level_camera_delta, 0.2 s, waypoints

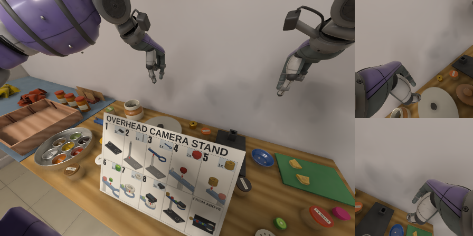R 313 161 331, 0 100 0, 50 0 86, 17, tips 15 25 124, 15 70 125, 6 43 74, -10 40 66. L -72 163 423, 0 100 0, -50 0 -87, 12, tips 16 -28 125, 15 -66 126, 6 -43 74, -10 -40 66. Base. Head 20 40. Camera 1299, 0 64 77, 100 0 0

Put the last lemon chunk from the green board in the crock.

R500500499500500500499t500499500i500500500m500500500r500500500 L500500499500500500501t500500500i500500500m500500499r500500500 B497467469
